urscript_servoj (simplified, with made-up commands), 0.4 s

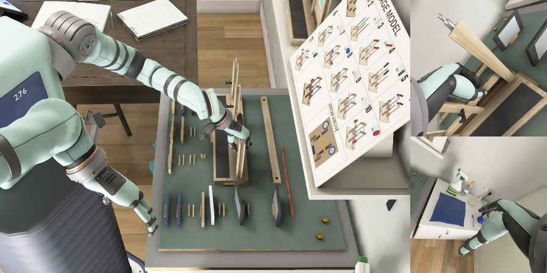R joints 120 55 -88 117 -124 91 -117, 431 -54 453, 0 0 -100, 100 0 0, 81, tips 13 -10 103, 18 89 104, 3 90 105. L joints -5 42 -1 108 40 -79 64, 396 442 87, 0 2 -100, -89 -45 -1, 3, tips 13 -33 104, 17 -48 105, 4 -47 105. Torso joints 339. Base. Camera 746 -316 1106, -34 56 -76, 85 53 0
right: servoj([2.1018, 0.9533, -1.5418, 2.0446, -2.1674, 1.5959, -2.0363])
right: rq_move(0)
right: set_thumb([0.013, -0.010, 0.103])
right: set_index([0.018, 0.089, 0.104])
right: set_middle([0.003, 0.090, 0.105])
left: servoj([-0.0875, 0.7342, -0.0095, 1.8908, 0.6951, -1.3858, 1.1183])
left: rq_move(247)
left: set_thumb([0.013, -0.033, 0.104])
left: set_index([0.017, -0.048, 0.105])
left: set_middle([0.004, -0.047, 0.105])
set_torso([0.339])
set_base([0.000, 0.000, 0.0000])

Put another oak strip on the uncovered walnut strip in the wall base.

left: servoj([-0.0896, 0.7188, -0.0260, 1.8520, 0.6597, -1.3291, 1.1006])
left: rq_move(255)
left: set_thumb([0.014, -0.046, 0.099])
left: set_index([0.017, -0.040, 0.102])
left: set_middle([0.004, -0.042, 0.102])
set_base([0.000, 0.000, -0.0001])
